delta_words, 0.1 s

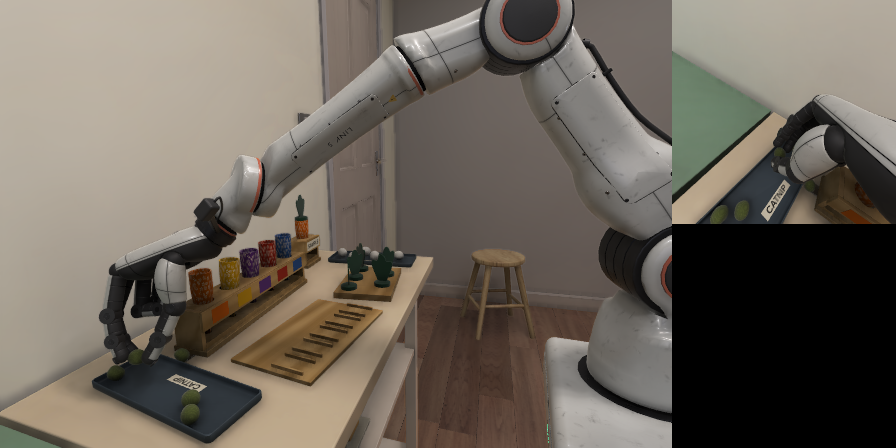R -300 272 514, -16 94 -29, -98 -12 16, 16, tips 22 46 177, 33 83 179, 9 85 178, -14 57 90, -30 56 82. Base. Camera 1103, -1 19 98, 100 4 0

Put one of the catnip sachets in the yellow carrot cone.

R right 9 up 46 away 24 tipaway 2 cw 1 tipright 1 close 3t500502500i500499500m500499500r500500500l500500500 B500500500
